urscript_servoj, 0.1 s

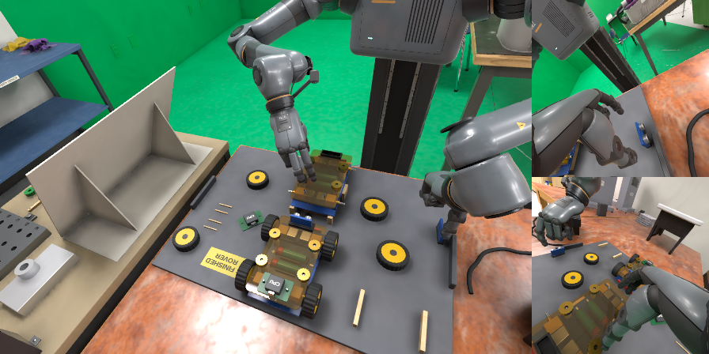R joints 34 58 -41 124 60 -61 39, 523 -82 124, -17 23 -96, 88 48 -4, 84, tips 16 -5 124, 28 96 125, 6 96 125, -13 40 67. L joints 63 55 -63 84 116 -103 -114, 514 215 87, -2 -1 -100, 92 40 -2, 45, tips 17 -4 123, 27 -88 125, 6 -44 75, -13 -40 66. Torso joints 594. Camera 992 161 595, -56 -45 -69, -53 84 -12
servoj([0.5903, 1.0154, -0.7169, 2.1634, 1.0425, -1.0719, 0.6829]) # right
rq_move(31) # right
set_thumb([0.016, -0.005, 0.124]) # right
set_index([0.028, 0.096, 0.125]) # right
set_middle([0.006, 0.096, 0.125]) # right
set_ring([-0.013, 0.040, 0.067]) # right
servoj([1.1080, 0.9682, -1.1019, 1.4741, 2.0302, -1.7952, -1.9818]) # left
rq_move(136) # left
set_thumb([0.017, -0.004, 0.123]) # left
set_index([0.027, -0.088, 0.125]) # left
set_middle([0.006, -0.044, 0.075]) # left
set_ring([-0.013, -0.040, 0.066]) # left
set_torso([0.594])

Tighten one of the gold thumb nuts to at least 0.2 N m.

servoj([0.6567, 1.0400, -0.7062, 2.1086, 1.3156, -1.0800, 0.2846]) # right
rq_move(77) # right
set_thumb([0.016, 0.003, 0.124]) # right
set_index([0.027, 0.085, 0.125]) # right
set_middle([0.006, 0.084, 0.125]) # right
servoj([1.1080, 0.9677, -1.1020, 1.4731, 2.0301, -1.7954, -1.9823]) # left
rq_move(137) # left
set_middle([0.006, -0.043, 0.075]) # left
